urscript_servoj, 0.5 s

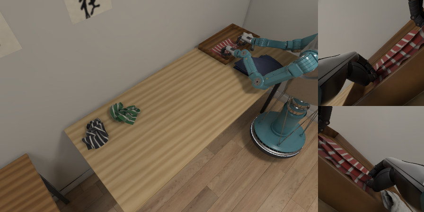R joints 47 11 -48 80 -24 -52 62, 683 -81 33, 54 -1 -84, 84 -1 54, 0, tips 17 43 122, 21 58 125, 5 57 125. L joints 40 13 -36 84 -19 -46 49, 684 127 33, 54 -1 -84, -84 1 -54, 0, tips 17 -42 122, 21 -57 125, 4 -56 124. Torso joints 241. Base. Camera -86 1547 1223, 47 -41 -78, -67 -74 -2
servoj([0.8152, 0.1881, -0.8438, 1.3944, -0.4184, -0.9153, 1.0830]) # right
rq_move(255) # right
set_thumb([0.017, 0.043, 0.122]) # right
set_index([0.021, 0.058, 0.125]) # right
set_middle([0.005, 0.057, 0.125]) # right
servoj([0.7048, 0.2202, -0.6310, 1.4662, -0.3285, -0.8003, 0.8482]) # left
rq_move(255) # left
set_thumb([0.017, -0.042, 0.122]) # left
set_index([0.021, -0.057, 0.125]) # left
set_middle([0.004, -0.056, 0.124]) # left
set_torso([0.241])
set_base([0.000, 0.000, 0.0000])

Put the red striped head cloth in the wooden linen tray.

servoj([0.8300, 0.1831, -0.8396, 1.3815, -0.3731, -0.9259, 1.0547]) # right
set_thumb([0.016, 0.039, 0.123]) # right
set_index([0.021, 0.057, 0.124]) # right
set_middle([0.005, 0.058, 0.125]) # right
servoj([0.7261, 0.2209, -0.6348, 1.4545, -0.2760, -0.8269, 0.8212]) # left
set_thumb([0.016, -0.039, 0.123]) # left
set_index([0.020, -0.056, 0.124]) # left
set_middle([0.004, -0.058, 0.124]) # left
